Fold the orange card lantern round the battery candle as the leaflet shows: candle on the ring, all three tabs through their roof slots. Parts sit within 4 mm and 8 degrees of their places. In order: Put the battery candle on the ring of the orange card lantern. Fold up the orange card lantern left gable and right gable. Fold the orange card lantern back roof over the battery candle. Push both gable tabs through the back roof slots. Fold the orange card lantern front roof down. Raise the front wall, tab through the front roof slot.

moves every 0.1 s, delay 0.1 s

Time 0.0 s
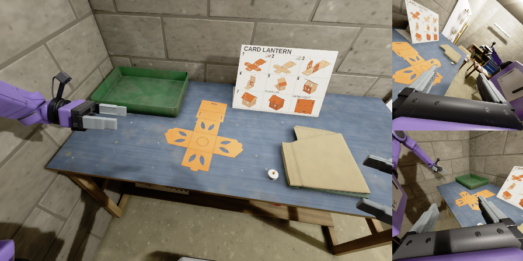C549 R582582288420518558557492582094e612591176 L450588338598519504512458410094e421517283

hold
R500503500 L500503500
R500510500e500509500 L500510500e500509501
R500519500e500518500 L500519500e500518501
R500525500e500525500 L500525500e500525500
R500525500e500526500 L500525500e500526499
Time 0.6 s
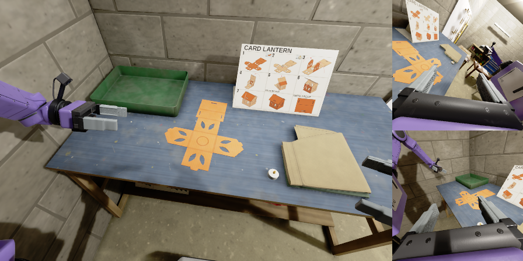C549 R582583288420518558557492582094e611592176 L450589338598519504512458410094e421518284

R500520500e501523501 L500520500e500522498
hold
hold
hold
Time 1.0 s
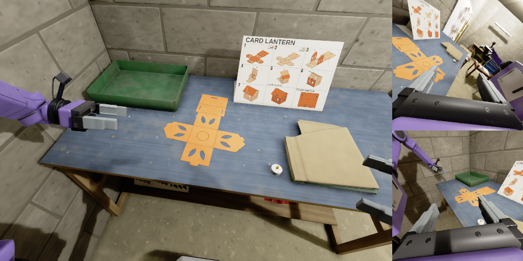C549 R582582288420518557557492582094e612591176 L450588338598519504512458410094e421517283

hold
B502500506
B508500521
B516501540
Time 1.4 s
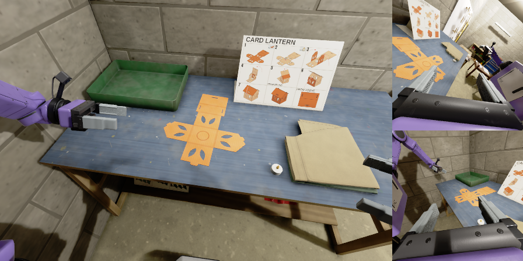C549 R582582288420518558557492582094e612591177 L450588338598519504512458410094e421517283

R498501503 L498502502 B522501553
R498501504 B523501557
B521501552
B515501539
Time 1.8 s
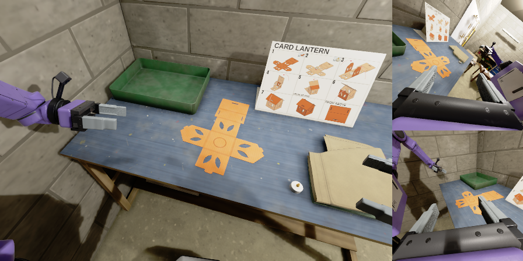C549 R582582288420518557557492582094e612591176 L450588338598519504512458410094e421517283

B508500519
L502498498
R502500497
hold
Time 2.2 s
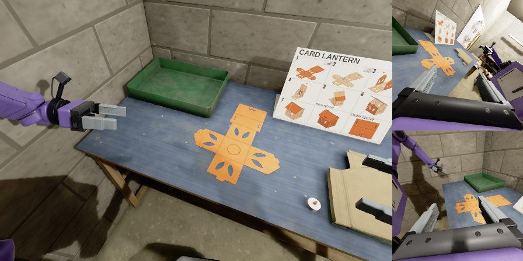C549 R582582288420518557557492582094e612591176 L450588338598519504512458410094e421518283

R500500500
hold
hold
hold
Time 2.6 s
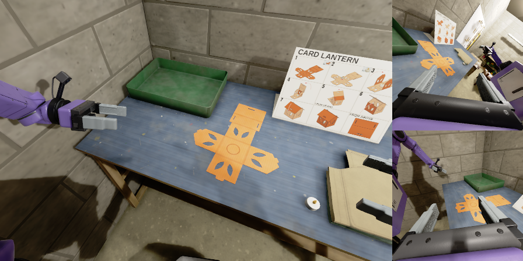C549 R582582288420518558557492582094e612591176 L450588338598519504512458410094e421517283

hold
L501501501
L503503503
L508506507500499501500e500503504
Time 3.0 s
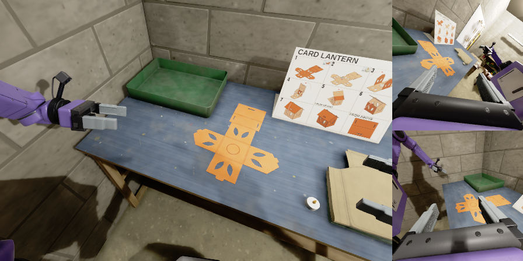C549 R582582288420518558557492582094e612591176 L450588338598519504512458410094e421517283

L514511512500498501500e499505506
L520516517500497502500e499507508
L526521521500496502500e500509512
L531525525500495503500e500511514
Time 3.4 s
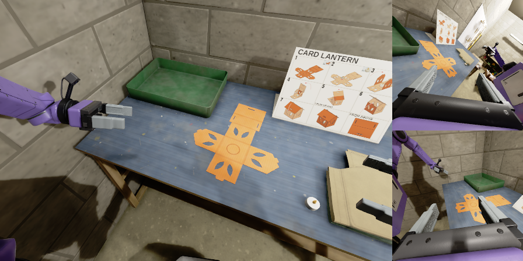C549 R582582288420518558557492582094e612591176 L454591342598520505513458410094e421519285

L537529527500494504500e500513515
L542533528500493506500e500515516
L545537528501493507500e500517517
L548539528502492509500e500519518
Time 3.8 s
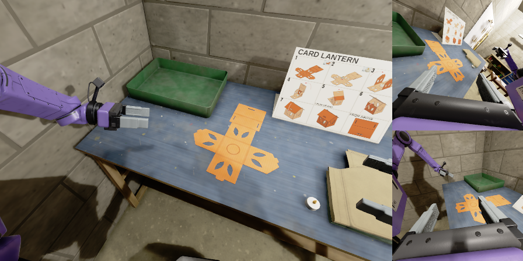C549 R582582288420518558557492582094e612591176 L467601351596524511520458411094e421524291

L550540527503492510500e499521519
L551539526503491511500e499522518
L551538524504491512500e499523518
L549535522504491513500e499525517
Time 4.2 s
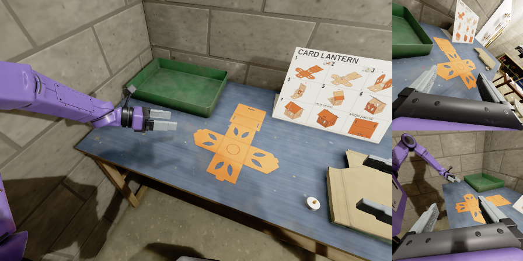C549 R582582288420518558557492582094e612591176 L484614360592533520532463413094e421531297

L546532520504491514500e498525516
L541528519504491515500e497526514
L536523517504490516500e497526513
L530518516504490516500e496525511
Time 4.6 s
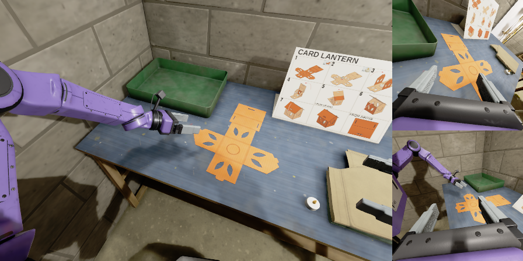C549 R582582288420518558557492582094e611591176 L500626367584546531546473415094e420540303

L524513515503490515500e496525510
L518509513502491515500e495525509
L512506512500491515500e495525508
L506503511499491514500e494524507
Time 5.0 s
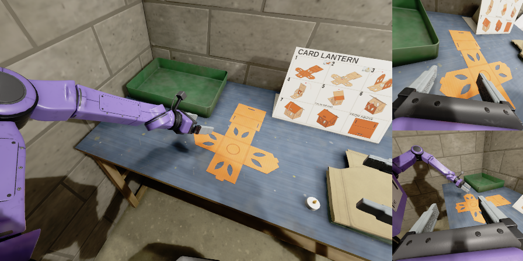C549 R582582288420518558557492582094e612591176 L510631372570558541559486420094e420549307

L501501510498491513500e494522505
L498500508498492511500e495520504
L495498506497493510500e496517503
L494498504497494508500e496514502
